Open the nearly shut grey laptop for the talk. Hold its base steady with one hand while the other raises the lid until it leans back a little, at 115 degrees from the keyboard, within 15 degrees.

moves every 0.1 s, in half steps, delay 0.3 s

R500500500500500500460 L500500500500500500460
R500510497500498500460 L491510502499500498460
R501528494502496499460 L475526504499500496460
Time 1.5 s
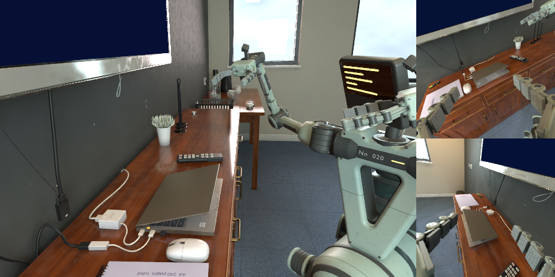C518 R517531508446533423419504558116e585584583 L575539401415534540544504590116e662577326

R500550490502494499500 L455544504498500494500
R502568486503492500460 L438560504497498492500
R502578483504492499460 L429570506497498490460
R504582485504490499460 L428572507497500490460
R504582485504490499460 L429570506496500491460
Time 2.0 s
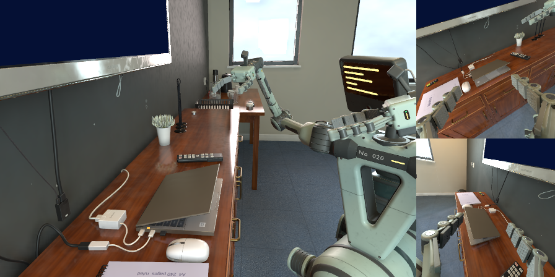C518 R517539507449533421417503555092e588586584 L567546402416538540544504590105e659579327

R502580486504490499460e530534500 L428570504497498490460
R504580485503490498460e526534498 L428572504497498490460
R504582485503490498500e525528496 L429572506494498489460
R504580485504490499500e522522496 L429570506494498489460
R504580485504492499500e525520496 L428570507497498490460
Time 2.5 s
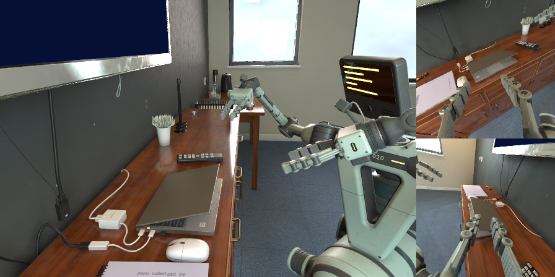C518 R518561502456536418412502548019e599596584 L547566403421548538544502590067e646585330

R502580483504492499500e519518496 L428572507497498490464
R501578482506490498500e510512497 L429572506496498488500
R500574480507490500500e506510498 L432568506496498488500
R500568480504490499500 L438560507496498491500
R500552483503492500500 L452548506497498492500
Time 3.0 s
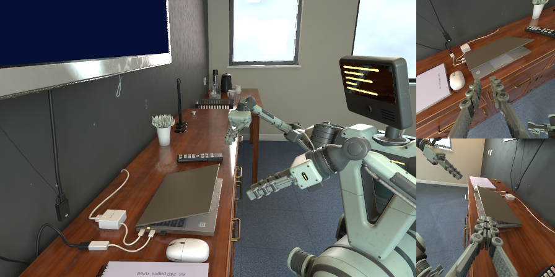C518 R519584497464539415408501540000e606603583 L527586405426557535543501590015e632590336

R499536488503496500500 L467532503498498494500
R500518493502498499500 L483516500
R500506497
hold
L500500500
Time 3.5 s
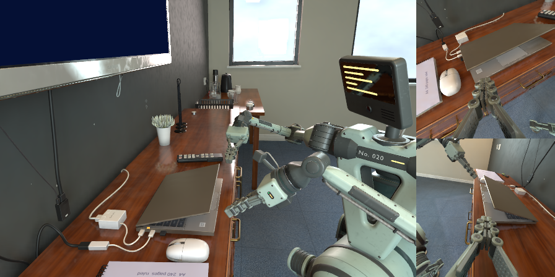C518 R518599493470542414406500533000e607605583 L514600407431564533542500591000e622593343

hold
R498504497 L491506504
R494508489 L476516511
R489514478 L462526516
R484520469 L456530518
R482524466 L458532517
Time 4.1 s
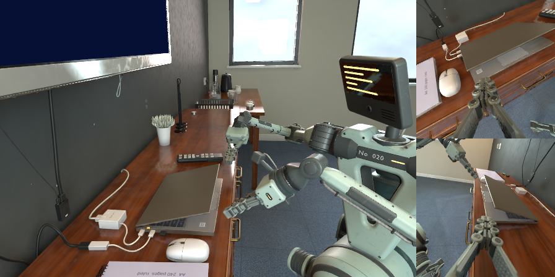C518 R518599492470542414406500533000e606604583 L513600407431564532542500591000e621593344

R480524467e469494499 L464532515
R480520467e466494498 L477526510
R477514467500500500500e464490499 L489528506
R477500473e463488498 L492530503
R479478486 L492532503
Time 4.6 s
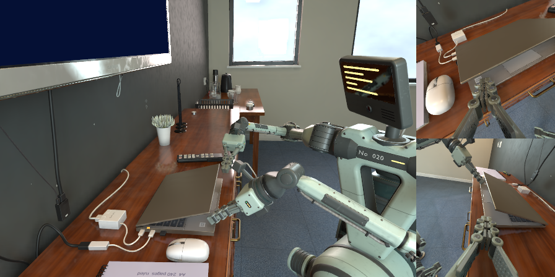C518 R514605484471542414405500532000e599602583 L502608412430564533542500591000e613596350

R482464496
R480458500
R470444503500500500500
R455426504e443486488
R441418505500506500500
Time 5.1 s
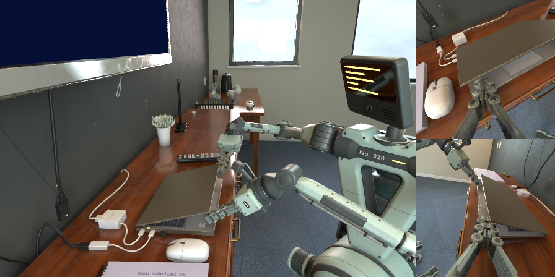C518 R509602479471542414405500532000e590599583 L501608412429563533542501591000e613597350

R432420506503516500500
R425430504503524500500
R418438504502530499500
R411450505502536499500
R405460504502536499500
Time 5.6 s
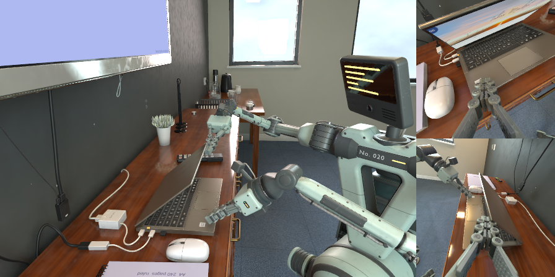C518 R497582480467544417407500537000e576593580 L501608412429563533542501591000e613597350

R401474505503536498500
R399486506503536498500
R398498505502536499500
R398510505502536499500
R405520504502532499500
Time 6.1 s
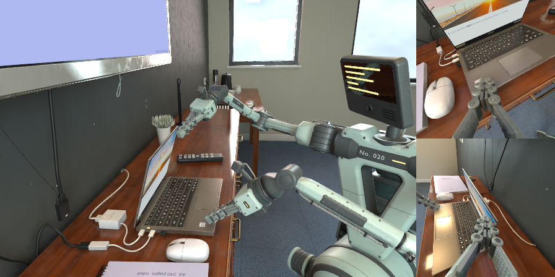C518 R474568481443547432423500564000e561584573 L501608412429563533542501591000e613597350

R418526504502528499500
R440526503502522499500
R458522501500514497500
R476514501502508499500 L494524502
L494514502
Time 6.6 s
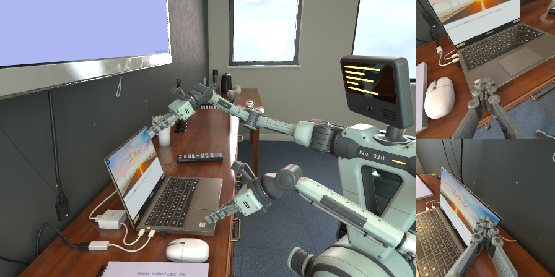C518 R449569482426549453447500585000e548579563 L501608412429563533542501591000e613597350

L494508502
hold
hold
hold
hold
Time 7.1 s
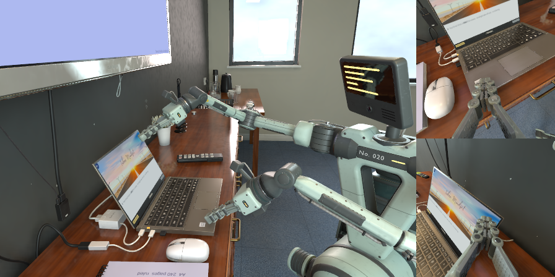C518 R443572483423550459453500588000e545579561 L501608412430564532542500591000e612596351

hold
R497504500
R497506500
hold
R497504500
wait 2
R509500498 L498502501
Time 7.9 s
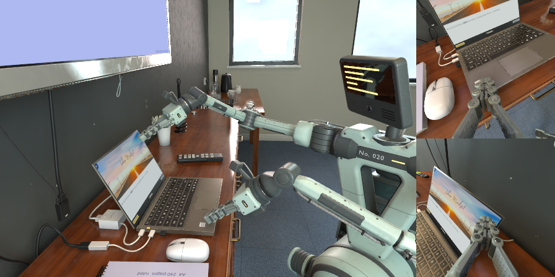C518 R443572483424550459453500588000e545579561 L501608412430564532542500591000e612596351

R526498498499500498540 L498492501499500498540
R550492497499500498540 L502474499500500500540
R573488500500500500540 L508452494500500500540
R582486503500500500540 L516444491500500500540
R582488506500500500540 L519446488500500500540
R583488507500500500540e533514527 L524448485500500500540
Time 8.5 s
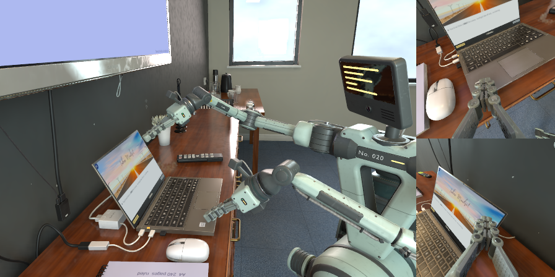C518 R449572482424550459453500588001e547579563 L500605412431564532542500591000e612594351

R586488510500500500540e531518521 L528450481500498500540e508488494
R580490512500500497540 L533454480500500500540e518474481
R571490511500498497540e528512517 L533460480500500500540e523468475
R556496508500498497536 L528468481500500500540e520482483
R539494505 L522476489500500500540
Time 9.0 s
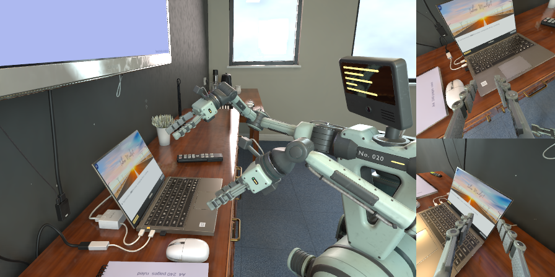C518 R472568484423549460453500588066e557583571 L506590409430564532542500591047e614588348

R521500504 L512490493502500499529
hold
hold
hold
hold
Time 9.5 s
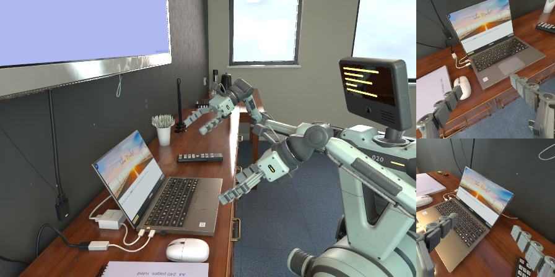C518 R486566486424550459453500588116e562586574 L513582405430564532542500591113e619583344

hold
R500500500
R503498500
hold
R500498500
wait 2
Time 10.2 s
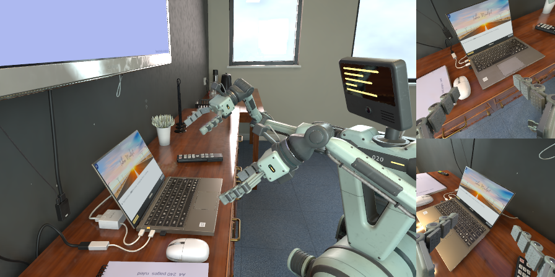C518 R486566486424550459453501588116e562586574 L513582405430564532542500591116e619583344

hold
hold
hold
hold
hold
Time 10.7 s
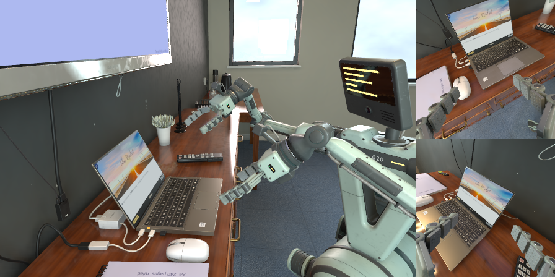C518 R486566486424550459453501588116e562586574 L513582405430564532542500591116e619583344

hold
hold
hold
hold
hold
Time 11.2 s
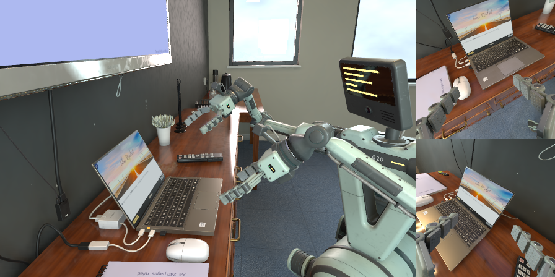C518 R486566486424550459453500588116e562586574 L513582405430564532542500591116e619583344

done
